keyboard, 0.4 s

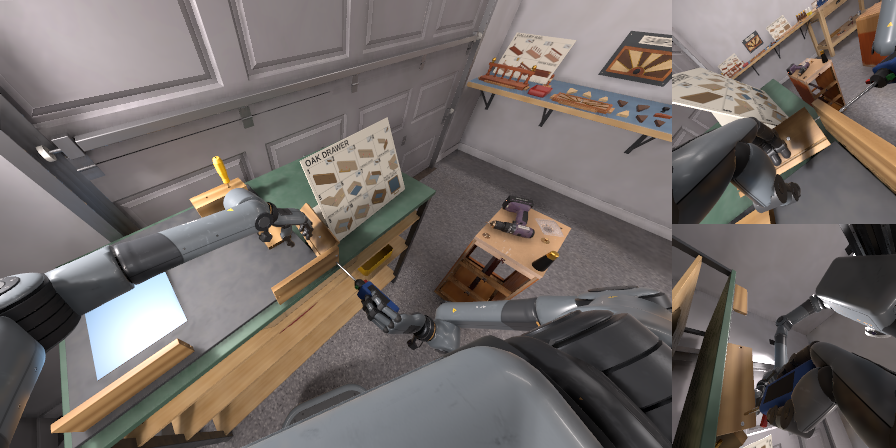R 99 594 249, -65 -8 76, -59 -58 -56, 36, tips 18 20 123, 26 71 125, 6 75 125, -14 68 121. L -116 561 432, 6 100 -3, -79 3 -61, 36, tips 17 -21 124, 26 -73 125, 6 -73 125, -15 -73 121. Base. Camera 634, 0 75 66, 100 0 0

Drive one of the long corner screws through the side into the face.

R> d14 r1 s16 x15 thumb -1 0 1 L> d10 r35 s4 k1 j2 z2
